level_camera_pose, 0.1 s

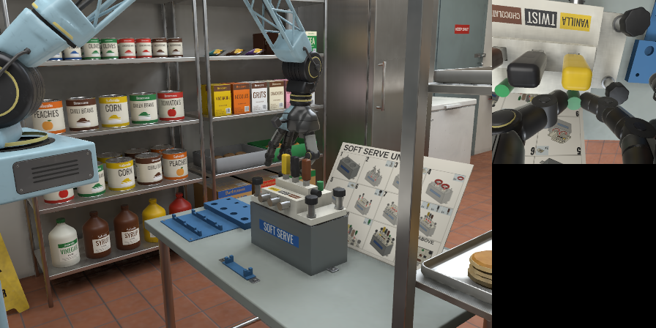R 137 298 1193, -4 100 5, -60 -7 80, 11, tips 0 -18 175, 30 95 176, 0 16 177, -30 108 171. Base. Camera 527, -1 23 97, 100 3 0
R534574548496600505440493580011t500500500i500500500m500500500r500500500 B500500500

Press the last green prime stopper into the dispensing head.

R534576548496600505440493580000t500526487m500460477
